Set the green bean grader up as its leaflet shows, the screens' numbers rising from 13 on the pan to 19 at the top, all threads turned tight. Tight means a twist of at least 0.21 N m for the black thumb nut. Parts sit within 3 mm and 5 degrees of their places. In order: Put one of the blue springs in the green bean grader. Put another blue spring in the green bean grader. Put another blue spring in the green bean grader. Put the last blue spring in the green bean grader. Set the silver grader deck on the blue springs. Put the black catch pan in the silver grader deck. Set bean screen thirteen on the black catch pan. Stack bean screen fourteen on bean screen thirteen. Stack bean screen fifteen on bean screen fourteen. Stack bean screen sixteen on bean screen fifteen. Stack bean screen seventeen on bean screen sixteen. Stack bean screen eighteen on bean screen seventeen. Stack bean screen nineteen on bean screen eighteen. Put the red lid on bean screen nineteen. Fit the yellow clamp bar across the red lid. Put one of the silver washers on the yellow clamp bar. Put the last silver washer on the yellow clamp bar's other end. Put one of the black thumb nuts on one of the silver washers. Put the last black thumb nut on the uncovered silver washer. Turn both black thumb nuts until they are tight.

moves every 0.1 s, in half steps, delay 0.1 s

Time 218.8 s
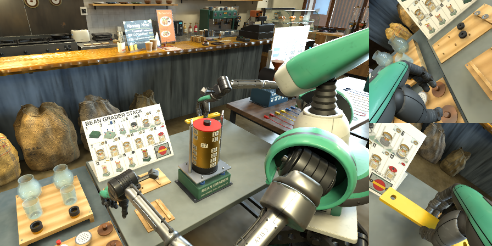C528 R522636529491599495446500584022t516528624i520566625m504565625r488564622l472562610e624596530 L446663401500600499555499416037t515479625i524427626m506427625r490460566l479461559e518633326

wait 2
R499498499 B500501499
R494498497 B500501497
R493498496500498500500 B500502495
R491498497 B499502494
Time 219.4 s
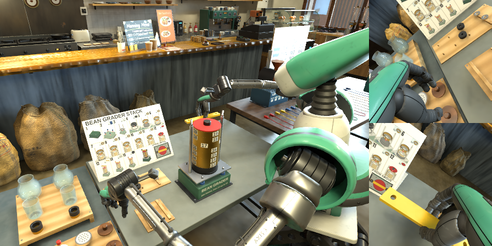C528 R522636529491599495446500584022t516528624i520566625m504565625r488564622l472562610e623596529 L446663402500600500555500416037t515479625i524427626m506427625r490460566l479461559e518633326

R489500497500496500500 B499503493
R487498496500496500500t498527490m500492497 B499503491
R486498495500496500500 B499504489
R482498493500496500500 B499505488
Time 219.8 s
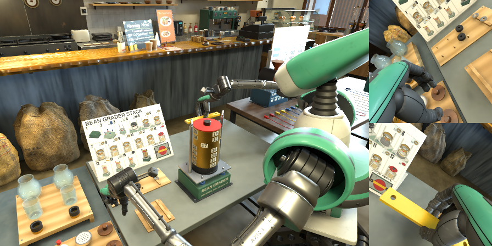C528 R522636529491599495446500584022t515528624i520565625m504565625r488564622l472562610e624596528 L446663405500600500553500415037t515479625i524427626m506427625r490460566l479461559e516633327

R482498493500494500500 B499506487
R479498493501494501500 B499506486
R476498493501494501500 B498506485
R474498492500494500500 B498506483
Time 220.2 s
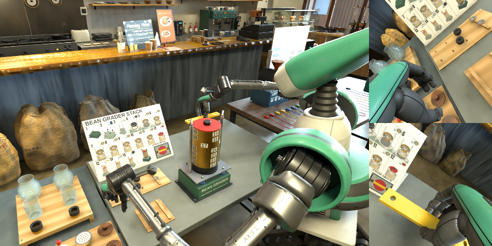C528 R521636528491599495446499584022t515528624i520565625m504565625r488565622l472562610e624596525 L445663408500600499549499413037t515479625i524427626m506427625r490460566l479461559e512633328

R474498492500492500500 B498507482
R473498490500492500500e477494497 B499508481
R469500489500492500500 B498508480
R467498490500492500500 B498508479
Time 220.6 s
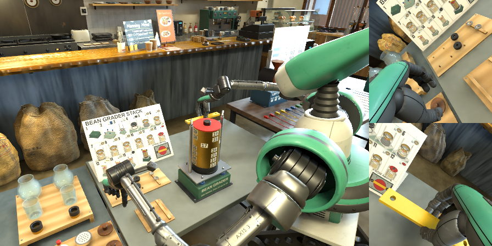C528 R522636529492599495446500584022t515528624i520565625m504565625r488565622l472562610e625596521 L444663414500600499545500410037t515479625i524427626m506427625r490460566l479461559e508633330

R469500489500492500500 B498509478
R469496489500490503500 B498509477
R465498488501490501500 B498509476
R465498488500490500500 B498510476
